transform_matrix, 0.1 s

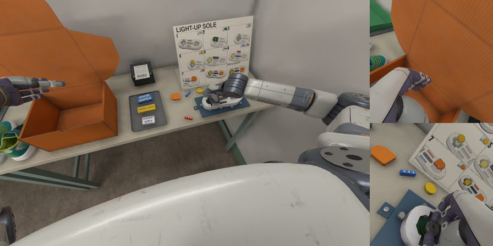R 517 -275 31, 0 0 -100, 100 0 0, 11, tips 18 29 107, 18 64 108, 6 45 63, -10 43 56, -22 41 51. L 559 307 260, 56 -62 -55, -59 -76 26, 96, tips 15 12 123, 21 -106 124, 4 -106 125, -13 -107 122, -28 -104 102. Base. Camera 116 -19 565, 50 -14 -86, -27 -96 0
right matrix: 0.002 1.000 0.000 0.517 1.000 -0.002 0.005 -0.275 0.005 0.000 -1.000 0.031; gripper: 0.011; thumb: 0.018 0.029 0.107; index: 0.018 0.064 0.108; middle: 0.006 0.045 0.063; ring: -0.010 0.043 0.056; little: -0.022 0.041 0.051
left matrix: 0.581 -0.593 0.557 0.559 -0.182 -0.762 -0.622 0.307 0.793 0.260 -0.551 0.260; gripper: 0.096; thumb: 0.015 0.012 0.123; index: 0.021 -0.106 0.124; middle: 0.004 -0.106 0.125; ring: -0.013 -0.107 0.122; little: -0.028 -0.104 0.102
base: 0.000 0.000 0.000

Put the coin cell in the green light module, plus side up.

right matrix: 0.002 1.000 0.001 0.517 1.000 -0.002 0.005 -0.275 0.005 0.001 -1.000 0.052; gripper: 0.018; thumb: 0.017 0.023 0.108; index: 0.017 0.069 0.108
